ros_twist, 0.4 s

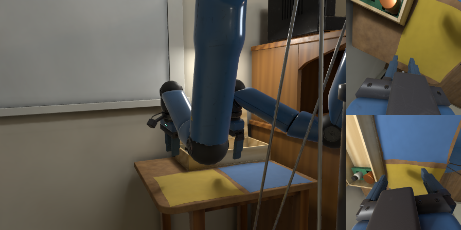R 440 8 833, 22 -1 -98, -96 -15 -21, 94. L 507 199 833, 22 -6 -97, -96 -21 -20, 31. Base. Camera -437 484 1107, 95 -29 -14, -30 -95 -3

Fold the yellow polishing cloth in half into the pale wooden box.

right_twist: {linear: {x: -0.009, y: 0.084, z: -0.082}, angular: {x: 0.08, y: 0.25, z: -0.40}}
right_gripper: {position: 0.070}
left_twist: {linear: {x: -0.140, y: 0.080, z: -0.079}, angular: {x: 0.19, y: 0.25, z: -0.50}}
left_gripper: {position: 0.068}
cmd_vel: {linear: {x: 0.000, y: 0.000}, angular: {z: 0.000}}
